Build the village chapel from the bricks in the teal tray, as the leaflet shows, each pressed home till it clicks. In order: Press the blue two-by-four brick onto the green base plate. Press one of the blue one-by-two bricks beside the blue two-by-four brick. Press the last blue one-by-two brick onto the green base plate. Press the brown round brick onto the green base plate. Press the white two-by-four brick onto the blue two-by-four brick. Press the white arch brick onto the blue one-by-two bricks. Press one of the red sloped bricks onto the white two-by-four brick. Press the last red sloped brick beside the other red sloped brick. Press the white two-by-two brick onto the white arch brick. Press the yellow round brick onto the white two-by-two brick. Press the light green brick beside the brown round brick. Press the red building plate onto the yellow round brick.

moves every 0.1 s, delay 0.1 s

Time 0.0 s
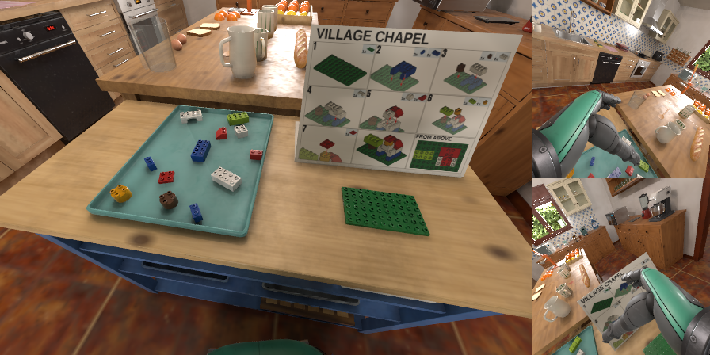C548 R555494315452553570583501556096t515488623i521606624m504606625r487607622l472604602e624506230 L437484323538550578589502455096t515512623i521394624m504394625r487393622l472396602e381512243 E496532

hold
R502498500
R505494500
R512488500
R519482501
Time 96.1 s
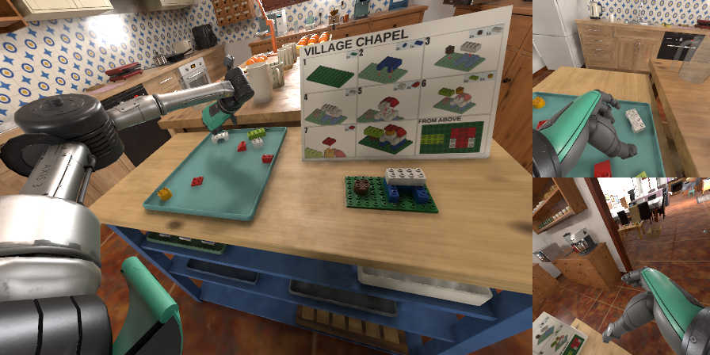C539 R613480243509553584599501489096t515488623i521606624m504606625r487607622l472604602e590507138 L446564409492576564599500512052t515499624i515408625m506457574r490460566l478461559e423520316 E538525

L488507511501497500500
L495504505
hold
hold
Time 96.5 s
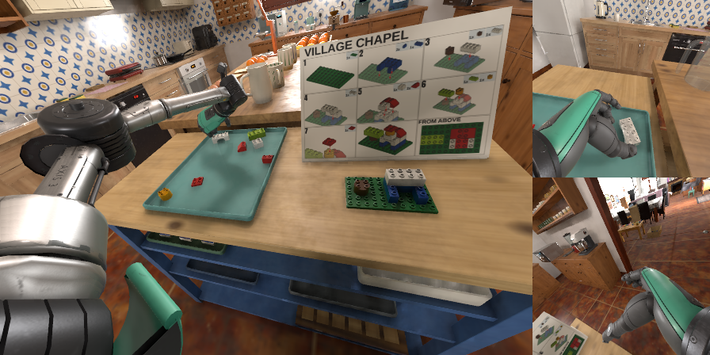C539 R613480243509553584599501489096t515488623i521606624m504606625r487607622l472604602e591507138 L440568415489576565599500517052t515499624i515408625m506456574r490460566l478461559e426523317 E538525

hold
hold
L499503502
L499508505
L499514508
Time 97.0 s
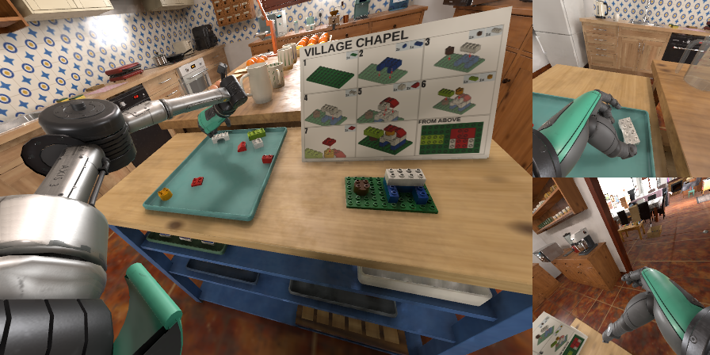C539 R613480243509553584599501489096t515488623i521606624m504606625r487607622l472604602e590507138 L440568416489575565599500517052t515499624i515408625m506457574r490460566l478461559e426523318 E538525

L499517509
L498518506
L499516503t500497500i500503500
L500511501t500496500
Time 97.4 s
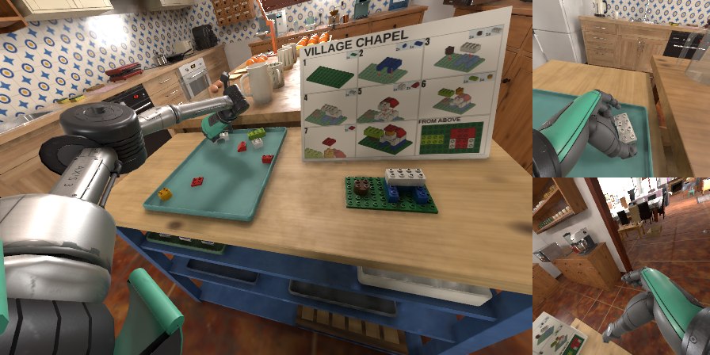C539 R613480243509553584599501489096t515488623i521606624m504606625r487607622l472604602e590507138 L439575419489575565599500517052t515499624i515408625m506456574r490460566l478461559e430526319 E538525

L500507500t501486500i501513500m500500498r500500498l501500499
Lt500499500i500501500m501500500r501500500l501500500
Lt500488500i500512500m500500499r500500499l500500499
Lt500496500i500505500m500500501r500500501l500500501
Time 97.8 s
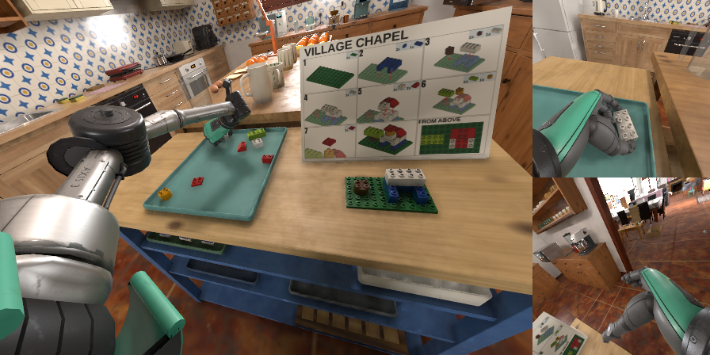C539 R613480243509553584599501489096t515488623i521606624m504606625r487607622l472604602e590507138 L439579419489575565599500517041t515492624i516415626m506456573r490460565l479461559e431527319 E538525

Lt501484499i501517499m500500498r500500498l500500499
Lt502472496i503528495m500500497r500500497l501500497
Lt502468494i503532493
Lt502467493m500500497r500500497l501499498
Li502532493m500500497r500500497l501499498
Lm500500497l500500498
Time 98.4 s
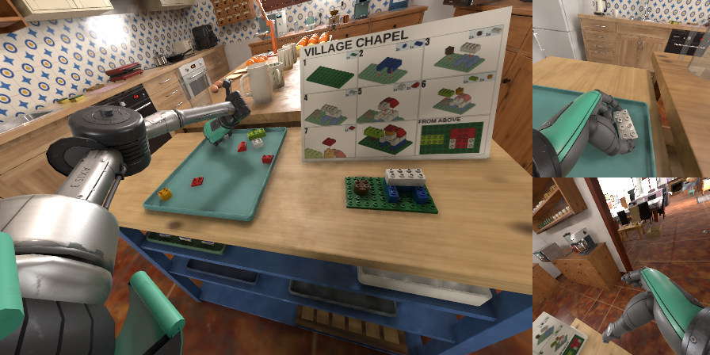C539 R613480243509553584599501489096t515488623i521606624m504606625r487607622l472604602e590507138 L439579419489575565599500517037t515490625i516418626m506456570r490460562l479460556e431527319 E538525

Lm500500497r500500497l500500498
Lt502470495i503529494m500500497l500500498
L500499500t502475496i503524496m500500497r500499498l500499498
L501496499t502478497i503522497r500499498
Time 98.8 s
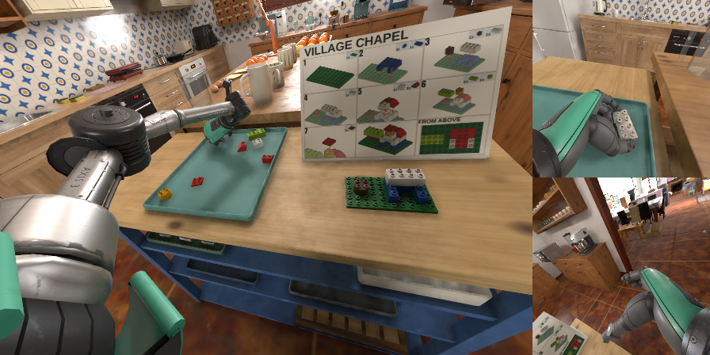C539 R613480243509553584599501489096t515488623i521606624m504606625r487607622l472604602e590507138 L439579419489575565599500517037t515490624i514418625m506456565r490460558l479460553e431527319 E538525

L503491497t501480498i502519498m500499498l500499499
L507483493500501500500t501481498r500499499l500499499
L513477487500502500500t501478497i501521497m500499499
L522475479500503500500t502472495i502526495r499499499
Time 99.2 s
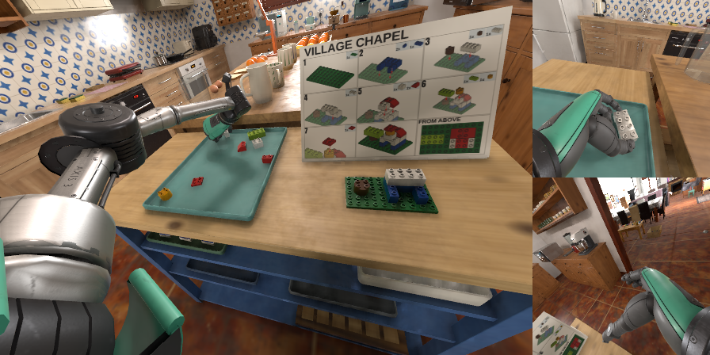C539 R613480243509553584599501489096t515488623i521606624m504606625r487607622l472604602e590507138 L441574417490575565599500515038t515490624i515418626m506455563r490459557l478459551e429525319 E538525

L530475473500503500500t502469494i503530494r499499499
L535479469500504500500t502469494r499498499
L538484466500504500500
L539488464500504500500t502471495i503529494r500499500
